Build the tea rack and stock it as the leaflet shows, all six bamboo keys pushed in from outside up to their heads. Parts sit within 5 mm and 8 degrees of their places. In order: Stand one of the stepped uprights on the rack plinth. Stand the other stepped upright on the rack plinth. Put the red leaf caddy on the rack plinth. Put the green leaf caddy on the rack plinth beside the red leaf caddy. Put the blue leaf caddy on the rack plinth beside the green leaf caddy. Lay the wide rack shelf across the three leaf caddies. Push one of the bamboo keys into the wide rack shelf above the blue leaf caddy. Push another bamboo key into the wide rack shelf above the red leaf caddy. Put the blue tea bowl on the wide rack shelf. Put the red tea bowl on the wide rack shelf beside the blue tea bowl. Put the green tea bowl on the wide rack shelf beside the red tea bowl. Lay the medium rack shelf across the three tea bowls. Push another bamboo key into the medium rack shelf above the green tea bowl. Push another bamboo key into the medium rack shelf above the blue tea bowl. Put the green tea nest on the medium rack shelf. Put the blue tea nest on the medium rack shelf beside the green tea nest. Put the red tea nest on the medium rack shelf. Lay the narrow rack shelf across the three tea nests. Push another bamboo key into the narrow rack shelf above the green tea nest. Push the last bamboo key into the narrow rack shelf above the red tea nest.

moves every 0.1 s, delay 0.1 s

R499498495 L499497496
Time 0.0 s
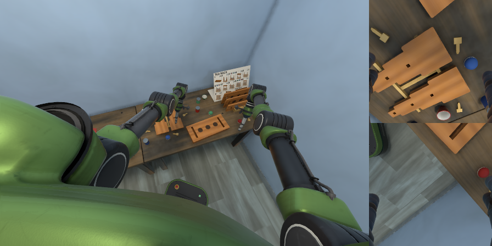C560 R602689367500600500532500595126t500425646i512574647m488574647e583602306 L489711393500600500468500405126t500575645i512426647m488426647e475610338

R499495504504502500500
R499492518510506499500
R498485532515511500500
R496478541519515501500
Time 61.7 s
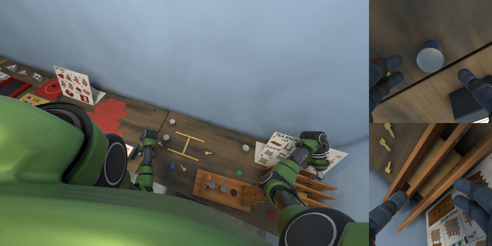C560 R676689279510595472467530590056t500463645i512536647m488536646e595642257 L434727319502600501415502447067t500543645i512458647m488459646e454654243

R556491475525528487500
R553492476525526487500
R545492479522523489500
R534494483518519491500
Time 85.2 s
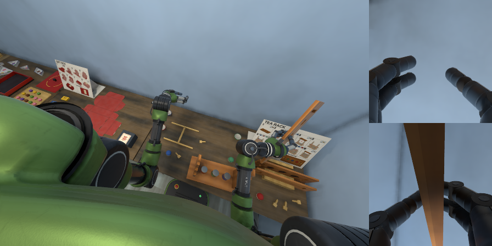C560 R624636312581519556441522578006t500488645i512511646m488511647e555655214 L497650389566554553434507575036t500527645i512474647m488475646e455656270

B454459500
B458462500
B463467500
B470473500
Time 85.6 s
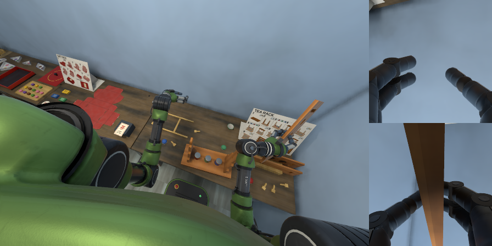C560 R625636313581519556441522578006t500488645i512511646m488511647e555655215 L497650390566554553434507575036t500527645i512474647m488475646e455655271

B478480500
B488488500
hold
hold
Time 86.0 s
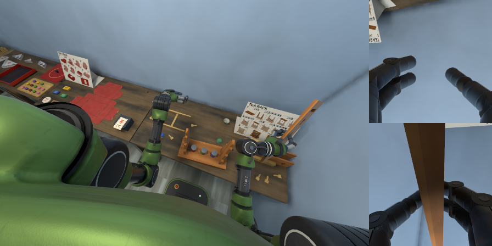C559 R624636314581519556441522578006t500488645i512511646m488511647e555655216 L497650390566554553434507575036t500527645i512474647m488475646e454656273

hold
hold
hold
hold
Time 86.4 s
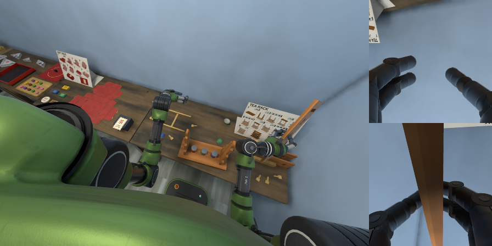C560 R625636313581519556441523578006t500488645i512511646m488511647e556655213 L498651389566554553434508575036t500527645i512474647m488475646e456655269

hold
hold
hold
hold
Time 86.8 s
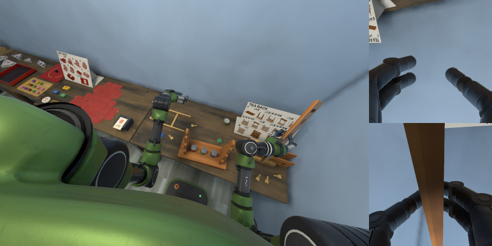C560 R625636313581519556441522578006t500488645i512511646m488511647e555655215 L497650390566554553434507575036t500527645i512474647m488475646e455655271

hold
hold
hold
R499502498e500504501 L500503498e500504501
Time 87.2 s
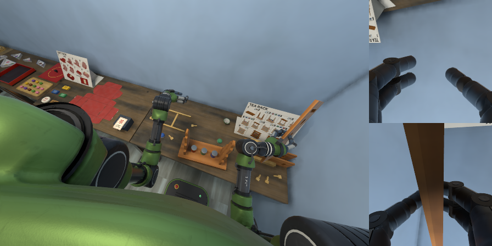C560 R625636313581519556441522578006t500488645i512511646m488511647e556655214 L498650389566554553434508575036t500527645i512474647m488475646e455655270

R499510499e500512502 L499511499e500512501
R499520500e500520501 L499521500e500520501
R499525500e500525501 L499526500e500525500
R499526499e500526500 L499527499e500526500
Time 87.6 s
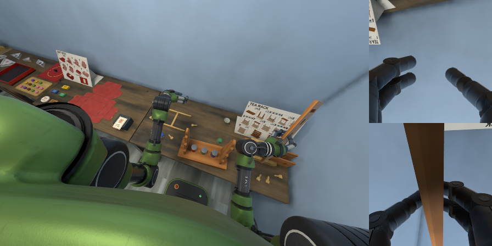C560 R625636313581519556441522578006t500488645i512511646m488511647e556655214 L498651389566554553434508575036t500527645i512474647m488475646e455655270

R499521498e500526501 L499522498e500526501
R499513498e500518501 L499514498e500518502
hold
L500500499
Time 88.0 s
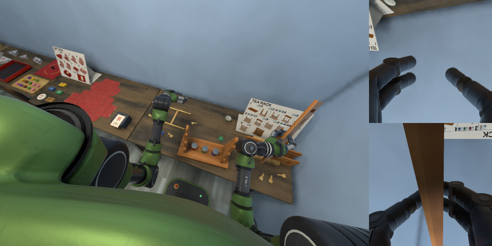C560 R625636313581519556441522578006t500488645i512511646m488511647e556655214 L497650389566554553434508575036t500527645i512474647m488475646e455655270

Rt500524487i500480491m500476487
hold
hold
R487498501497496495500
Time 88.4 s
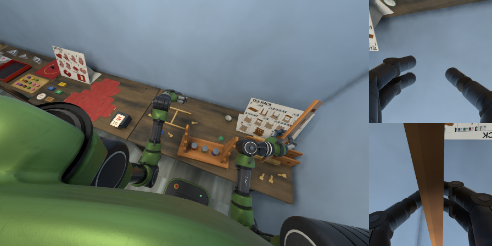C560 R625636313581519556441522578006t500488645i512511646m488511647e556655214 L498650389566554553434508575036t500527645i512474647m488475646e455655270

R473497503494491489500
R459495505491486484500
R451494506490483480500
R447494507489482479500
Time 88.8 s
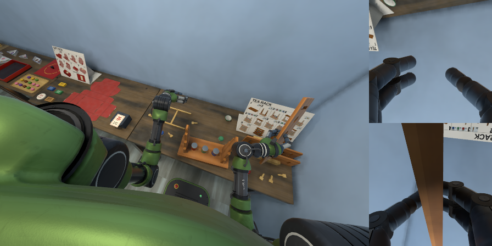C560 R617636314578515561438533571006t500488645i512511646m488511647e556654209 L498650389566554553434508575036t500527645i512474647m488475646e455655270

R446496507490481478500
R446496506491481478500
R445497505491480477500
R444497504492480477500
